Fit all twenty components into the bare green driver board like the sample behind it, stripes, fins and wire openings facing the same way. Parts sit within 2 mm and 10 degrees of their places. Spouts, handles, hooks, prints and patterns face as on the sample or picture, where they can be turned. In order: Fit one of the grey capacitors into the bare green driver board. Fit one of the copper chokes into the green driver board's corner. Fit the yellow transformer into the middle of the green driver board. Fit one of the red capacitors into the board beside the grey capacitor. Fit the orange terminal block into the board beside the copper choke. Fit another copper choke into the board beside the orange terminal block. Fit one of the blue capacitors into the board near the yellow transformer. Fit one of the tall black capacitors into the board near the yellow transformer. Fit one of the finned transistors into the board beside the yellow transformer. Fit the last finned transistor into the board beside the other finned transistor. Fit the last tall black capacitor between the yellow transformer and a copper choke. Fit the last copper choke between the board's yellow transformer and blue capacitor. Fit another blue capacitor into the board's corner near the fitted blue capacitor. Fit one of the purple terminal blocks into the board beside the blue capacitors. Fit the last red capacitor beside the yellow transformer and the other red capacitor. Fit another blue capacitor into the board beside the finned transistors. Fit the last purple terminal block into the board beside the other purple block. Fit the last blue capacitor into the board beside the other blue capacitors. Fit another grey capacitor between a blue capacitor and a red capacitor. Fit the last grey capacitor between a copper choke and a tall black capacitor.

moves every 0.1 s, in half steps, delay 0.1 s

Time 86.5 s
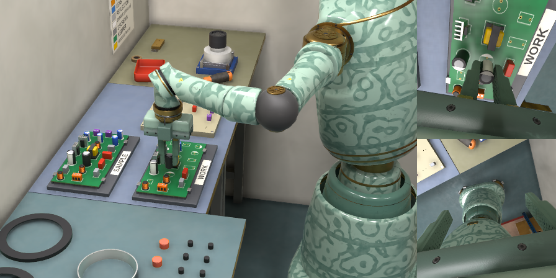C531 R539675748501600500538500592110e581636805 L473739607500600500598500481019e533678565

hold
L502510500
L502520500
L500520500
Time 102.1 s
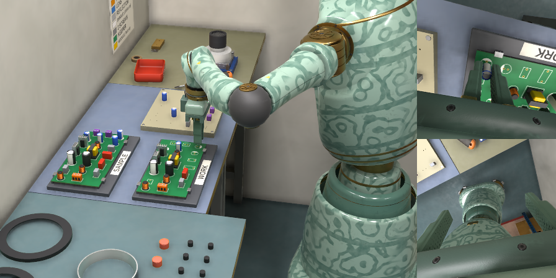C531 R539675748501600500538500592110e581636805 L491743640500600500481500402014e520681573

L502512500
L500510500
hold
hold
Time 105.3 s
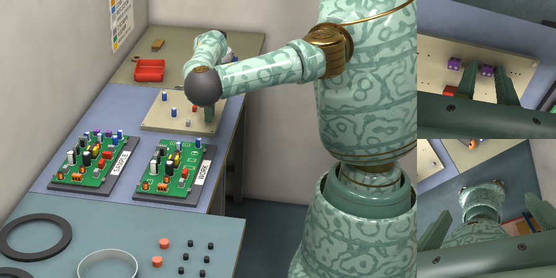C531 R539675748501600500538500592110e581636805 L498746679499600500481500402027e495686607

hold
L502500498500500500474
hold
hold
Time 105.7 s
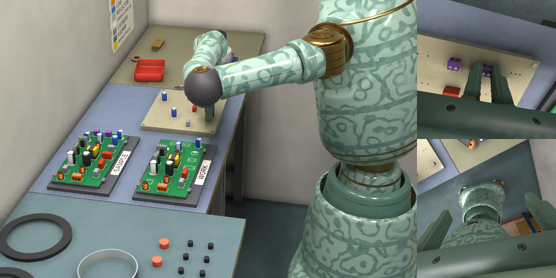C531 R539675748501600500538500592110e581636805 L498746679499600500481500402014e495686606

L500500500
L500492500
L500480500
L495468487500490500500
L487460467500470500500
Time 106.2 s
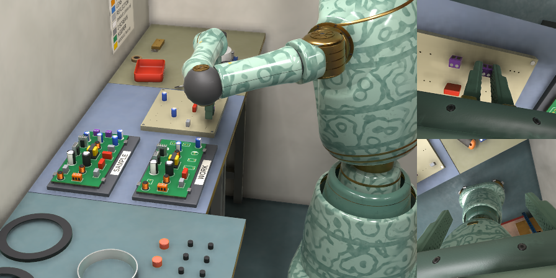C531 R539675748501600500538500592110e581636805 L498743678499600500484500401014e495684605

L477464446500448500500
L471476429500430500500
L468488419500422500500
L466494416498420500500
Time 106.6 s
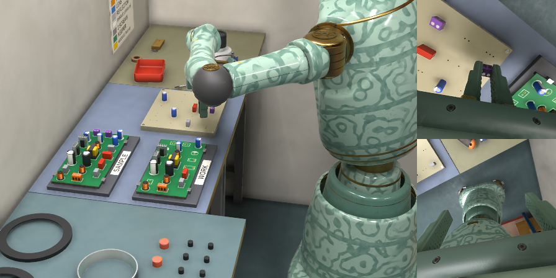C531 R539675748501600500538500592110e581636805 L492737664499600501532501405014e503679591

L468498420498418500500
L469500427500418500500
L474504437500418500500
L479508450498418500500
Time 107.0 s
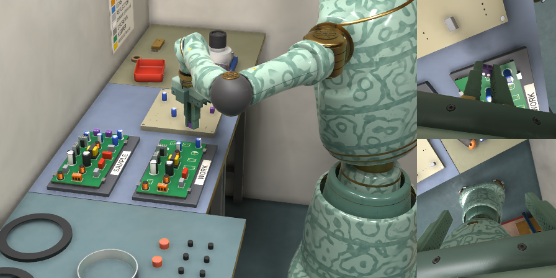C531 R539675748501600500538500592110e581636805 L485738648499600501581501441014e512678580

L485510466498428500500
L492512481500444500500
L497510490500464500500
hold
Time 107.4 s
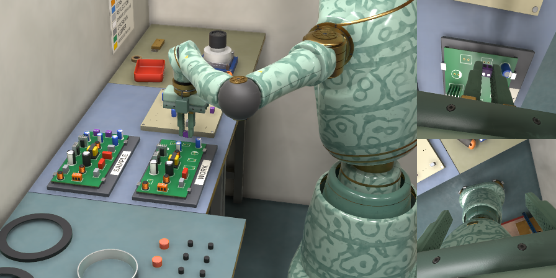C531 R539675748501600500538500592110e581636805 L483740643500600500598500480014e515678577

hold
L500498500500500500500
hold
L502504500
L502516502
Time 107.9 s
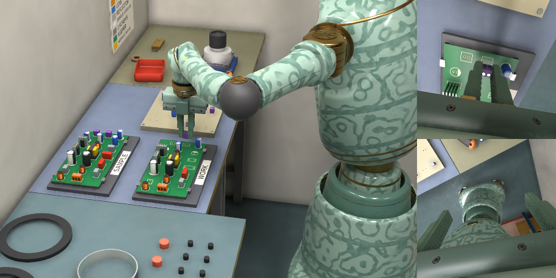C531 R539675748501600500538500592110e581636805 L483741643500600500598500481014e515679577

L502522500
L502520500e500498498
L502514500
L500510500
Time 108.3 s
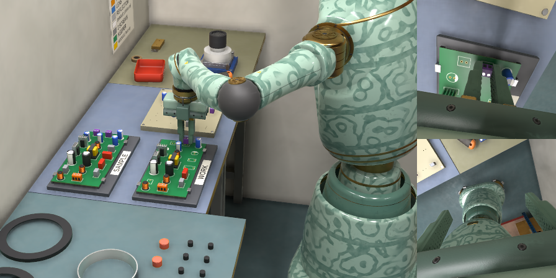C531 R539675748501600500538500592110e581636805 L483745643500600500598500481014e514679578

L500510500
hold
hold
L502502500500500500510
L502500500500500500509
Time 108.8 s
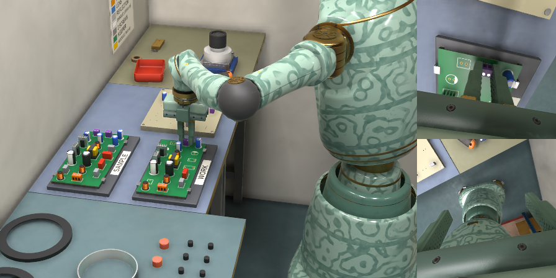C531 R539675748501600500538500592110e581636805 L483746643499600500598501481014e514679578

L502498500
L502492500
L502480504
L502470516
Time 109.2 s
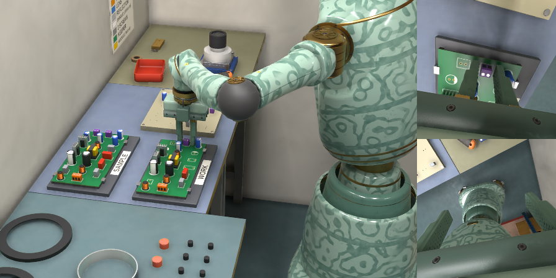C531 R539675748501600500538500592110e581636805 L483745643500600500598500481023e514679578

L504464545
L507462571
L509472593
L512484604
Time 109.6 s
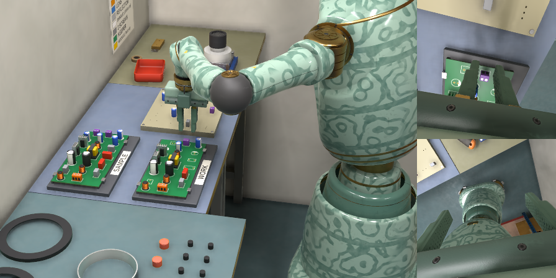C531 R539675748501600500538500592110e581636805 L484737655499600500598501481023e505676588

L512494608
L512500608
L510504599e459492592
L509510589e470496583
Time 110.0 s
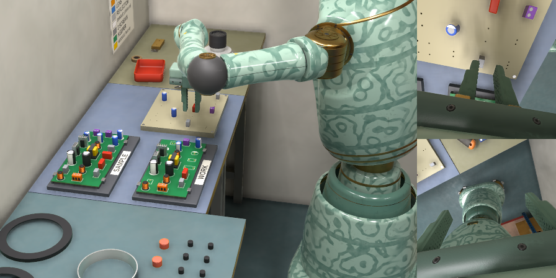C531 R539675748501600500538500592110e581636805 L486736678500600499598500481023e494674608

L507514573
L507520555
L505522533502498500500
L501518514
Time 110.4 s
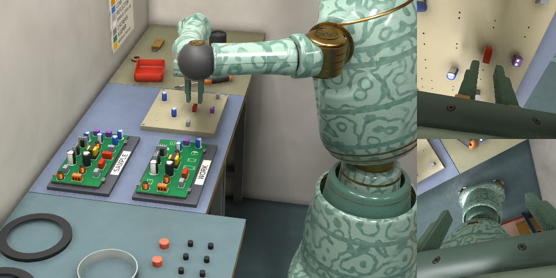C531 R539675748501600500538500592110e581636805 L488740692500600499598500481023e490676620

L500510504
hold
hold
hold
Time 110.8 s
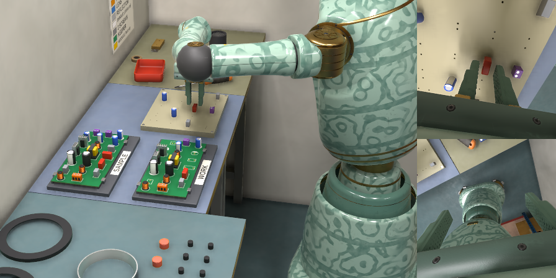C531 R539675748501600500538500592110e581636805 L488742693500600500598500482023e490677621

L502510500
L502520500
L500520500
L500516498
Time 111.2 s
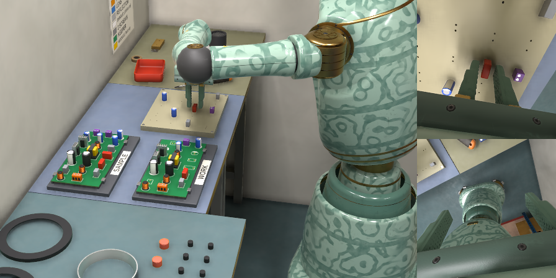C531 R539675748501600500538500592110e581636805 L488745693500600500598500482023e490679621

hold
hold
hold
L500500500500500500477
hold
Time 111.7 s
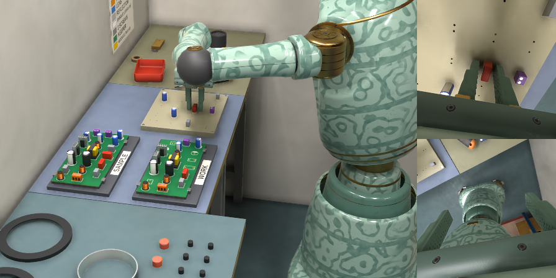C531 R539675748501600500538500592110e581636805 L488746693500600500598500482023e490680621

hold
L502498500
L502490500
L502476500
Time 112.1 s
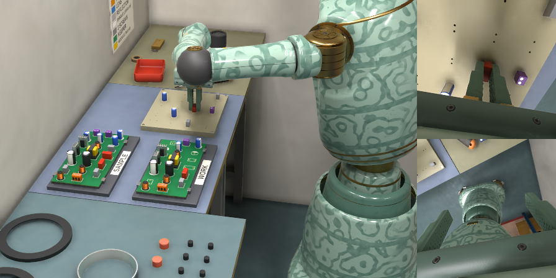C531 R539675748501600500538500592110e581636805 L488746693500600500598500482010e490679621

L500462484500494500500
L500452458500482500500
L499456432500468500500
L499470411500456500500
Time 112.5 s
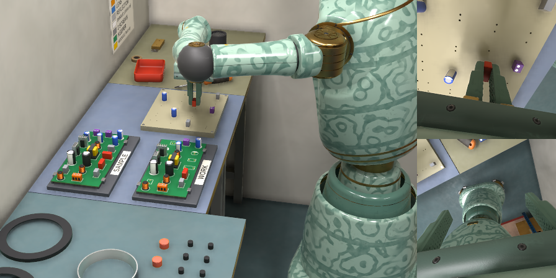C531 R539675748501600500538500592110e581636805 L488738688499600501600501491010e492673613

L498484399500450500500
L498494395498448500500
L498498393498448498500
L496498393500448498500
